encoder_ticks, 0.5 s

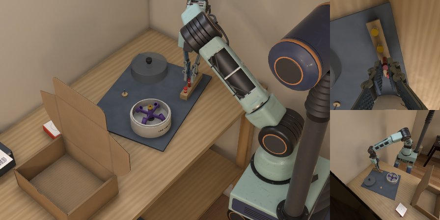R joints 0 49 -53 90 46 72 21, 475 -262 77, -2 16 -99, -100 -7 1, 12. Torso joints 293. Base. Camera -252 1063 1418, 38 -60 -71, -85 -53 -1
2049,2606,1444,3067,2570,2872,2290,12,293,0,0,2048

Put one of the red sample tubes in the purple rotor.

1839,2522,1342,3158,2502,2804,2401,9,293,0,0,2048
